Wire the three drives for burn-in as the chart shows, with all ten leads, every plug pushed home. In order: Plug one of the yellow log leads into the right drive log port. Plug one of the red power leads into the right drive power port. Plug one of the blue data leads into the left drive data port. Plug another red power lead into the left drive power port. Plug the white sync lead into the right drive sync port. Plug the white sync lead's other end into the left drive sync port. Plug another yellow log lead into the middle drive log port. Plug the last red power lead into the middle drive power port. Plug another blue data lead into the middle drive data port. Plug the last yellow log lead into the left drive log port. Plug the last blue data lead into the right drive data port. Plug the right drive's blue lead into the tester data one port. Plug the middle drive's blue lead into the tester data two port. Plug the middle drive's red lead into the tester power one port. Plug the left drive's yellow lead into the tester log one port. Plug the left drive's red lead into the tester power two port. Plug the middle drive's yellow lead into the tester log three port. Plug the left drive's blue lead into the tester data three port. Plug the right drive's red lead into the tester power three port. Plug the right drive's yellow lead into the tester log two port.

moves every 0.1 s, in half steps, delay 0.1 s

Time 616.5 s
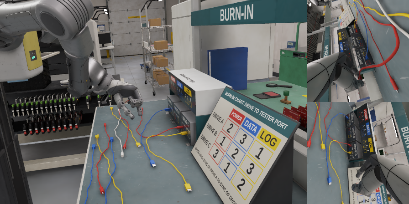C516 R477581485541582460570500572011t515531634i516570635m507547580r489543571e447491413 L467604644581532549445512583001t516464635i518441636m507452568r489454560e373522679

L551506452504540500500t504474490
L557518457504540502500t504474490
L566538464505538505500t504474490
L573552471503536510500t504474490
L574562477502532514500t504474490
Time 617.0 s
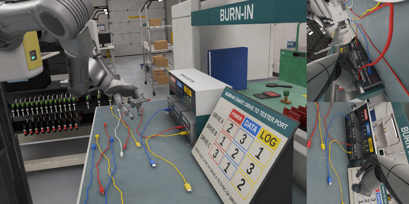C516 R477581485541582460570500572011t515531634i516570635m507547580r489543571e447491413 L483611632593530519477507597001t516464635i518441636m507452568r489454560e389522674

L571554486502524518500t504474490
L566534494500514520500t504474490
L554512500498506520500t504474490
L538500502498502518500t504474490
L523496503499500512500t504474490
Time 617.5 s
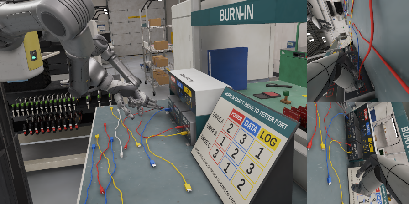C516 R477581485541582460570500572011t515531634i516570635m507547580r489543571e447491413 L500621630590544504493506600001t516464635i518441636m507452568r489454560e411525660

Lt504474490
Lt502481494i503518493
L498498498t502488497i502511496
Lt502488496i502512495
L500498500t502487496i502513495
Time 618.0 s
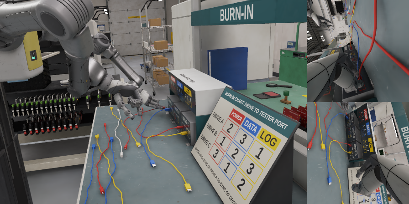C516 R477581485541582460570500572011t515531634i516570635m507547580r489543571e447491413 L502621630588547504493506600002t516465635i517441636m507452568r489454560e414523658

L504498502500498502500t502486496
L506500501t502485496
L508500501500498500500t502485496
L506500499500498500500t502485496
L506498499
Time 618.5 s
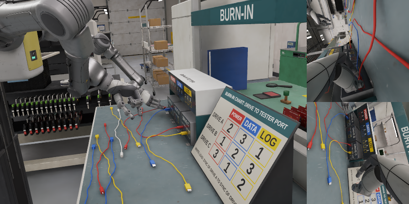C516 R477581485541582460570500572011t515531634i516570635m507547580r489543571e447491413 L504622631588548505491506599002t516465635i517441636m507452568r489454560e415523657

L506496499
L504496500
L504498500
L506498501
L506498501t502485495i503515494
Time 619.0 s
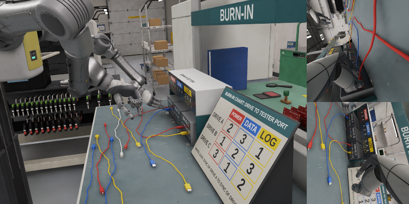C516 R477581485541582460570500572011t515531634i516570635m507547580r489543571e447491413 L506622631587548505491506599002t516464635i517441636m507452568r489454560e416523655

Lt502482494i503518493
Lt503479493i504520492
Lt503477492i504522490
Lt503474490i505525488
L504496502t505463483i508535480r500500501
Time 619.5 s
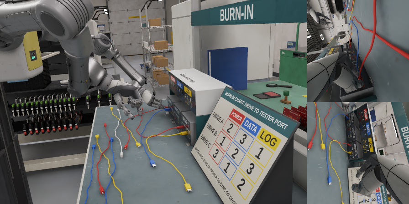C516 R477581485541582460570500572011t515531634i516570635m507547580r489543571e447491413 L506622631587548505491506599001t516464635i518442636m507452568r489454560e417524655

L508496503t505461481i508536478
L512496503t505461481i508537478
L514496502t505461481
L517496504t505462481r500500499
L519496504t505462481
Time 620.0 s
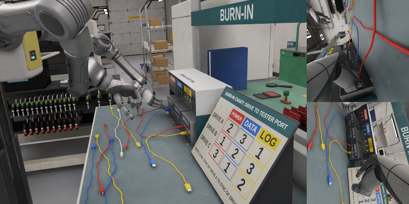C516 R476581484541582460570500572011t515531634i516570635m507547580r489543571e447491413 L507622631587549505491506599000t516463634i518442636m507452568r489454561e417524654

L519496504t505462482
Lt505461481
Lt505461481
Lt505461481
Lt505461481
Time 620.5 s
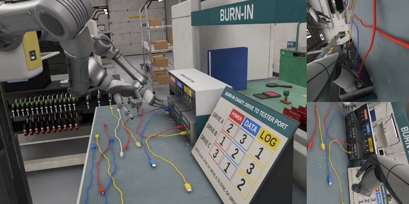C516 R477581484541582460570500572011t515531634i516570635m507547580r489543571e447491413 L508622631587549505491506599000t516463634i518441636m507452568r489454560e418524653

Lt505461481
Lt505461481
L508496503t505461481
L504496504t505461481
L500496502t505461481
L496496502t505461481
Lt505461481
